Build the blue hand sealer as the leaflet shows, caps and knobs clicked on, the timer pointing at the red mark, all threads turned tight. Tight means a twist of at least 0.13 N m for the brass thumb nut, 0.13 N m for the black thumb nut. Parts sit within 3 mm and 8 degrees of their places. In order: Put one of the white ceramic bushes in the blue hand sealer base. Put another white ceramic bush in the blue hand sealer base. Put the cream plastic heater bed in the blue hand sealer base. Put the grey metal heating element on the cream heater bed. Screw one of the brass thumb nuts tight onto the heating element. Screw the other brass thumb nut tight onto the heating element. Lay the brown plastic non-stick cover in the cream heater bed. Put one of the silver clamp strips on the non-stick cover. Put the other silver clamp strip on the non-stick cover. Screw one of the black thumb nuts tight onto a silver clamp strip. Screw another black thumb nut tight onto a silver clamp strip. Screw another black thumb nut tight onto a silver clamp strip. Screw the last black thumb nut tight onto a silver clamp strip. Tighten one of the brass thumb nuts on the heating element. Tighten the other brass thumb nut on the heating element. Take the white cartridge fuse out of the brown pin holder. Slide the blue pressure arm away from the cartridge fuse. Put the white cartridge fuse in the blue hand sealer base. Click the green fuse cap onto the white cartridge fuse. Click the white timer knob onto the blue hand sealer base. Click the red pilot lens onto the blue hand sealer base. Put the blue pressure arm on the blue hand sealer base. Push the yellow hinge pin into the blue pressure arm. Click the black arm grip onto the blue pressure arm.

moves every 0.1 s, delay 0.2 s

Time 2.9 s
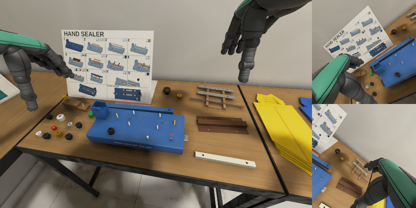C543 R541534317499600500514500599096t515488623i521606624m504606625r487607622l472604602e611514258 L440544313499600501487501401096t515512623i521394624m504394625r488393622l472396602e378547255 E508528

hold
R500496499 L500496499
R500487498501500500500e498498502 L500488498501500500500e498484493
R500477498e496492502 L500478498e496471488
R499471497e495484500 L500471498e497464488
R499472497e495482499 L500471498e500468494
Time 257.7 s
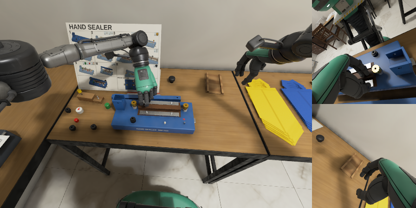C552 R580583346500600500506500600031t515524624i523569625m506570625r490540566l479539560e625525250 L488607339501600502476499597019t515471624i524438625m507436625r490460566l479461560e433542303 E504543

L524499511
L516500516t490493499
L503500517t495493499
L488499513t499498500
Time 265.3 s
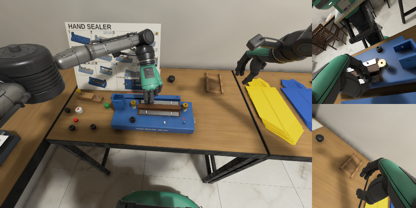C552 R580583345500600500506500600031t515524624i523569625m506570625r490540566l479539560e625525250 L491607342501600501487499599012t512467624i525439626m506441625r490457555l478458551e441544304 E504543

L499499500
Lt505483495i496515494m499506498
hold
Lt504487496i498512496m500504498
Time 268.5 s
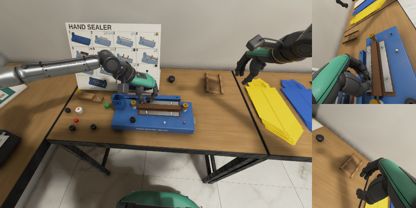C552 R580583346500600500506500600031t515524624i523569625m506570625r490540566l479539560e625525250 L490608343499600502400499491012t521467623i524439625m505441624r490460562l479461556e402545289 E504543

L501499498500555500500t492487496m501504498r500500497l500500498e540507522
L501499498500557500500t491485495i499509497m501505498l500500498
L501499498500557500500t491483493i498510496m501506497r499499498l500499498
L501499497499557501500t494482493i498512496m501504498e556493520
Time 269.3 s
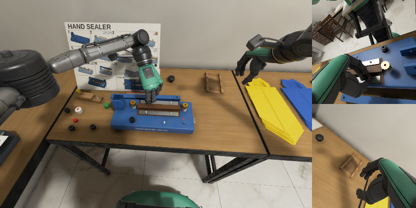C552 R580583345500600500506500600031t515524624i523569625m506570625r490540566l479539560e624525249 L492607342501600501476499597007t510464622i524439625m506446622r490459557l478459551e437547303 E504543

L496499499501501501500i498513496m500504498r500499499
hold
L496499500501501501500
L495500500501515502500t508482494m500502499r499499500e512494502
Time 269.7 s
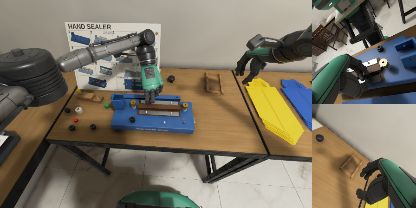C552 R580583345500600500506500600031t515524624i523569625m506570625r490540566l479539560e625525249 L492607342501600501478499598007t510465623i524439625m506448622r490458556l478458551e438546304 E504543

L495500500501534502500e526492502
L495499500501532502500e523494502
L495500500500517502500i497515494m500500501e510497500
Lt506484496i497515495m500501501
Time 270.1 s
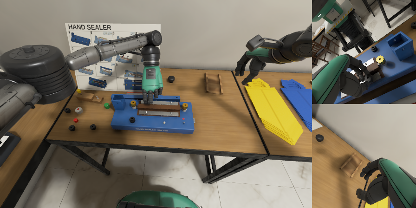C552 R580584346500600500506500600031t515524624i523569625m506570625r490540566l479539560e624525250 L492607342501600501513499599006t512465623i524438626m506449621r489457556l478458551e445545305 E504543

Lt507485496i498514496
Lt506487496i499511497
Lt503494498i499505498m500500499
L495501502501500501500t500500499i499500500m500499500
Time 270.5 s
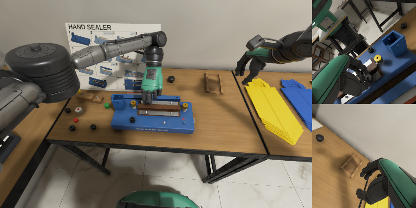C552 R580583346500600500506500600031t515524624i523569625m506570625r490540566l479539560e624525250 L492607342501600500515499599007t512466624i524438626m506450622r489457556l478458551e446544305 E504543

Lt500501500i499499500m500498500
Lt501501500i500499500m500497501
Lt501502500i500498499m500496500
L496500501t501500499i500500499m500498500
L496495501t502506500i500495500m501490502r500501501l500501501
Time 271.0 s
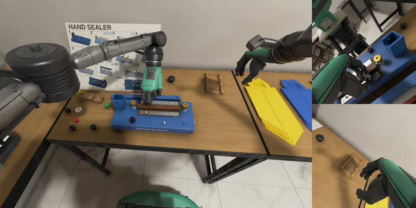C552 R580583346500600500506500600031t515524624i523569625m506570625r490540566l479539560e625525250 L492607342501600501515499599011t511468624i523436626m506449621r489457556l478458551e447544305 E504543

L496489501t503510501i500492500m501480504r500500503
L493478501501498501500i500494500m501477504r500502506l501502505
L490468500501497501500t502504501i500498500m500488502r500501504l501501503e485483501
L478467499501493501500m500499501r501503504l501501506e472477500
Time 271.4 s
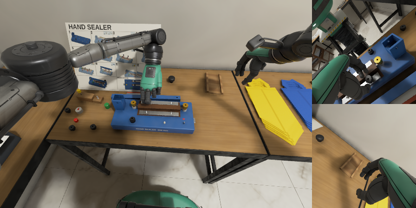C552 R580583346500600500506500600031t515524624i523569625m506570625r490540566l479539560e625525250 L491603342501600501514499599032t514477624i523429626m507430625r490458559l478460553e445543305 E504543

L462476498500489501500r501502503e458481496
L449488498499486500500r500501503l500501504e449491492
L445495498499484499500l500500502e448498487
L445499498500484500500r500499502e451500484
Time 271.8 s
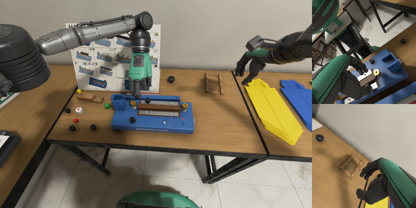C552 R580583346500600500506500600031t515524624i523569625m506570625r490540566l479539560e625525250 L477593342500600502501498600033t515477625i523429626m507429626r490461564l479461559e429535303 E504543

L445501498500484500500e456500482
L446503498500484500500e460501481
L446502498500484500500e463500479
L445504497499484500500e466501477
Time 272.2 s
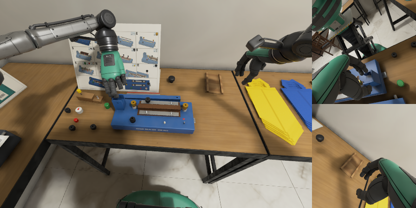C552 R580583346500600500506500600031t515524624i523569625m506570625r490540566l479539560e625525250 L454593341501600502477498597033t515477625i523429626m507429626r490460566l479461560e410535296 E504543

L445505498499484500500e471501478
L446506498500484500500
L446506498500485501500
L446507498500485501500
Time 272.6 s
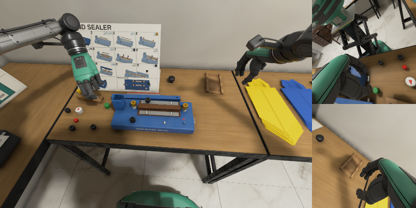C552 R580583346500600500506500600031t515524624i523569625m506570625r490540566l479539560e625525250 L432595340500600502456499590033t515477625i523429626m507429626r490460566l479461560e397536286 E504543

L446508498500485500500
L449513498500485500500
L452520498500486500500e492504490
L466530499500490500500e499507498
